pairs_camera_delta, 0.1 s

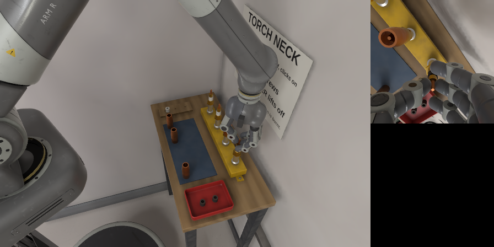R 174 51 758, 3 69 72, 91 28 -31, 3, tips 0 -13 175, 30 5 176, 0 13 178, -30 6 176. Base. Camera 1611, -3 -69 -73

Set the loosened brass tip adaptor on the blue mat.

position x=+1 y=+0 z=+0 rotation rx=-0.9 ry=-19.5 rz=-20.7 grip=-3 thumb thumb_x=+0 thumb_y=+7 thumb_z=-3 index index_x=+0 index_y=+0 index_z=+0 middle middle_x=+0 middle_y=-6 middle_z=-2 ring ring_x=+0 ring_y=+0 ring_z=+0 | base forward=+0 left=+0 turn_left=+0.0
